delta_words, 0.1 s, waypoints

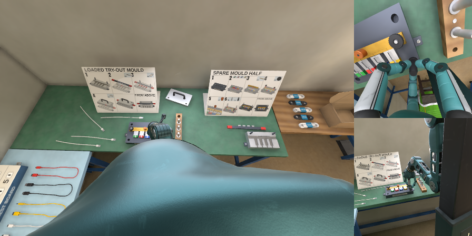R -103 761 262, 1 100 -2, 62 -2 -79, 11, tips 0 -13 150, 12 7 150, -12 7 150. Base. Camera 821, 0 89 46, 100 0 0

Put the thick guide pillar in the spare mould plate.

R down 1 tipaway 1 close 1t500520488i472484479m528485479 B500500500
